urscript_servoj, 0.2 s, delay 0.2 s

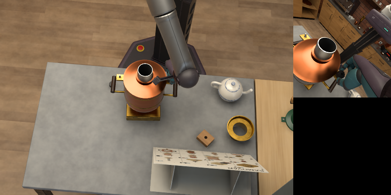R joints -10 70 33 76 146 -83 13, 449 190 1063, 0 0 -100, -78 -63 0, 11, tips 14 29 124, 16 64 125, 6 45 62, -10 42 56, -22 42 51. Torso joints 974. Base. Camera 1236 417 2571, -40 -16 -90, -44 90 3
servoj([-0.1759, 1.2199, 0.5766, 1.3294, 2.5479, -1.4415, 0.2292])
rq_move(226)
set_thumb([0.014, 0.029, 0.124])
set_index([0.016, 0.064, 0.125])
set_middle([0.006, 0.045, 0.062])
set_ring([-0.010, 0.042, 0.056])
set_little([-0.022, 0.042, 0.051])
set_torso([0.974])
set_base([0.000, 0.000, 0.0000])

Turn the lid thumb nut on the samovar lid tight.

servoj([-0.2342, 1.1874, 0.5750, 1.4183, 2.3479, -1.4223, 0.0162])
rq_move(207)
set_thumb([0.014, 0.024, 0.124])
set_index([0.015, 0.068, 0.125])
set_ring([-0.010, 0.041, 0.056])
set_little([-0.021, 0.041, 0.052])
set_base([0.000, 0.000, 0.0001])
